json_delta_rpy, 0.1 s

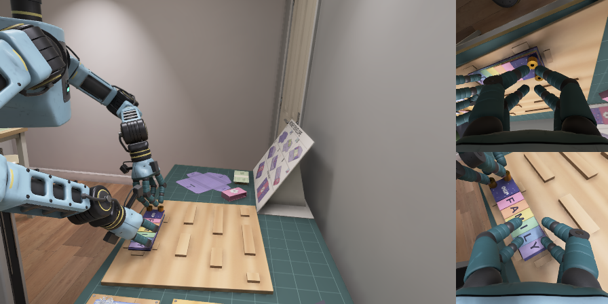R 277 -217 45, 57 45 -69, 58 -81 -5, 29, tips 19 -22 131, 19 23 131, -19 23 131, -19 -23 131. L 329 -93 70, 19 -24 -95, 77 64 0, 7, tips 18 12 131, 19 -11 131, -19 -12 131, -19 12 131. Base. Camera 152 -887 481, 45 84 -29, 89 -45 7

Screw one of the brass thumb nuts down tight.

{"left": {"position": {"x": 0.1, "y": 0.3, "z": -3.5}, "rotation": {"roll": -0.1, "pitch": 0.0, "yaw": 1.0}}}
